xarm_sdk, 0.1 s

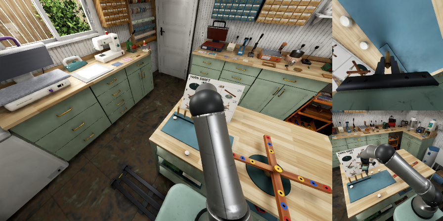R 582 231 94, 0 0 -100, -85 53 0, 15. Base. Camera 2 190 728, 59 34 -73, 50 -87 0
arm.set_servo_cartesian([581.7, 230.9, 93.7, 179.8, 0.1, -121.8])
arm.set_gripper_position(117)
base.move(0.0, 0.0, 0.0)

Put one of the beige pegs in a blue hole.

arm.set_servo_cartesian([581.7, 230.9, 104.7, 179.8, 0.1, -121.8])
arm.set_gripper_position(0)
base.move(0.0, -0.2, 0.0)
